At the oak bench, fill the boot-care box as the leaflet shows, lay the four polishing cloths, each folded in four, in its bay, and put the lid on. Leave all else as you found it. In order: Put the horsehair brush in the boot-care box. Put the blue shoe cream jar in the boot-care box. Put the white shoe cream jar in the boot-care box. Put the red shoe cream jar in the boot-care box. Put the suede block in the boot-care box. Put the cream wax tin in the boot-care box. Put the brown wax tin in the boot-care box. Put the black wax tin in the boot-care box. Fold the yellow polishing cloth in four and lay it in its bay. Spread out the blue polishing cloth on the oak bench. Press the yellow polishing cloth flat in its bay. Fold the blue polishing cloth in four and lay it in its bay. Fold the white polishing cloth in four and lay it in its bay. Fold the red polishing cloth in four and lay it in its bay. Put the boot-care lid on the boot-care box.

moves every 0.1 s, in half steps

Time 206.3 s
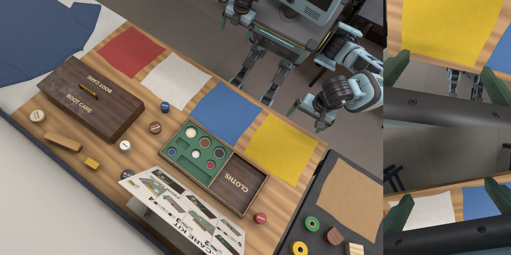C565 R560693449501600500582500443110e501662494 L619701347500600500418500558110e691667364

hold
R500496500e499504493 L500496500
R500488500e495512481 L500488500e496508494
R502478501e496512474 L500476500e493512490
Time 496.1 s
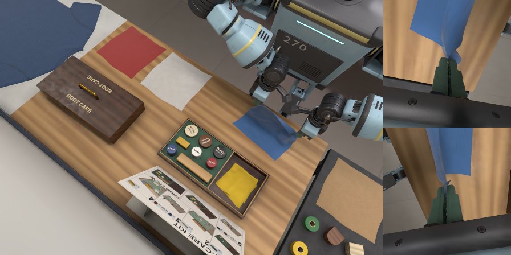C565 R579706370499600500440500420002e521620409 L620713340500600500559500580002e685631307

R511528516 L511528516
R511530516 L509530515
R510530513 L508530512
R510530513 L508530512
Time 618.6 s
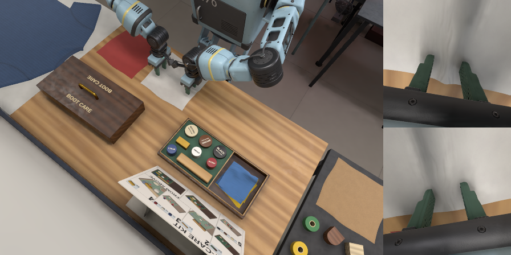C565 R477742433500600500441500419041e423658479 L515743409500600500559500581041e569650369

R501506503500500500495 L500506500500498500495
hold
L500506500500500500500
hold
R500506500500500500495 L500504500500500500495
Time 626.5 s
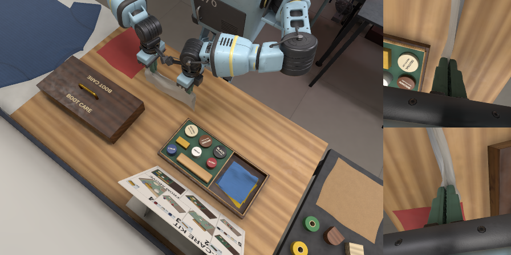C565 R474705406500600501441500419002e430639468 L511705382500600500559500581002e584630366

B500506500
B500510500
B500513500
B500516500
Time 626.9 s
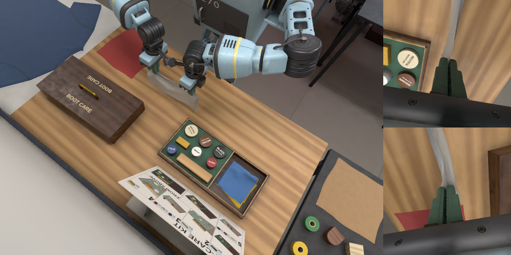C565 R477705404500600501441500419002e433639466 L514705380500600500559500581002e587630364

B500518500
B500521500
B500524500
B500527500
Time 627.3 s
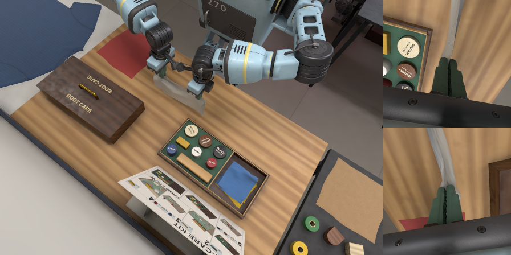C565 R483705399500600501441500419002e440639461 L520705375500600500559500581002e595630358

B500529499
B500530499
B500532500
B500534500
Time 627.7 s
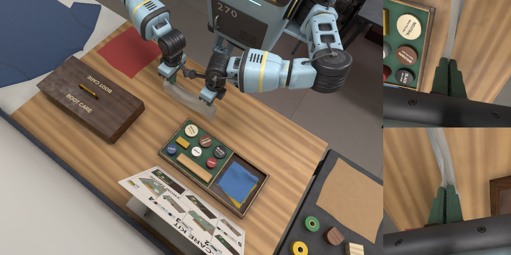C565 R495705391500600501441500419002e451639453 L532705367500600500559500581002e606630351

B500536500
B500538500
B500538500
B500538500
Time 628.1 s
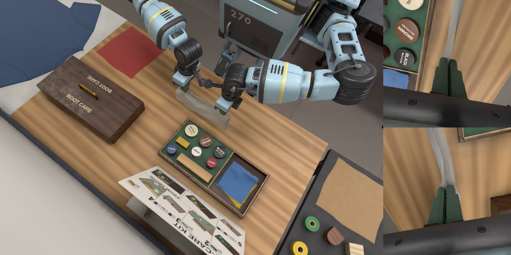C565 R509705382500600501441500419002e465639444 L546705358500600500559500581002e619630342

B500538500
B500539499
B500539499
B500538500
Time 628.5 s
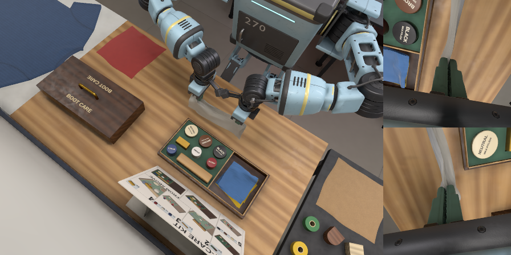C565 R523705372500600501441500419002e479639434 L560705348500600500559500581002e633630332

B500537500
B501536500
B501535500
B500534500
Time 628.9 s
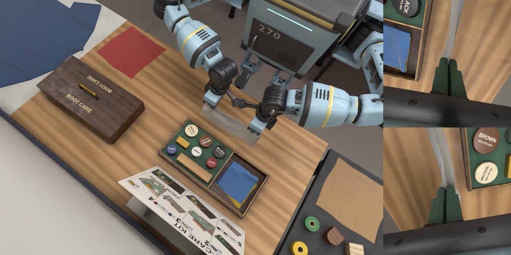C565 R536705363500600501441500419002e492639425 L573705339500600500559500581002e646630322

B500532500
B500530500
B500528500
B500526499
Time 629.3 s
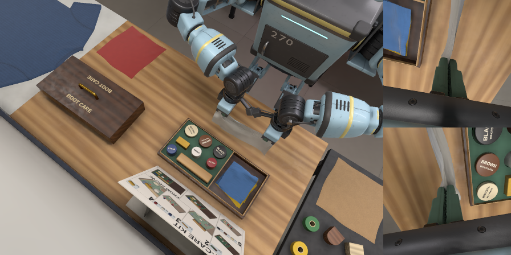C565 R547705355500600501441500419002e503639417 L584705331500600500559500581002e657630315

B500523499
B500520500
B500518500
B500515500
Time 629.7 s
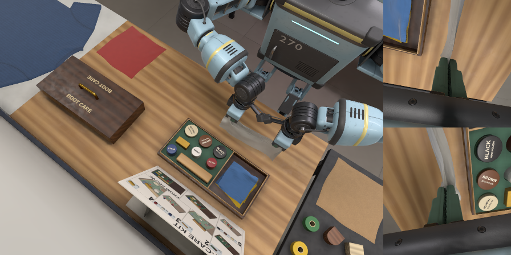C565 R555705350500600501441500419002e511639412 L592705326500600500559500581002e665630309

B500511500
B500508500
B500505500
hold
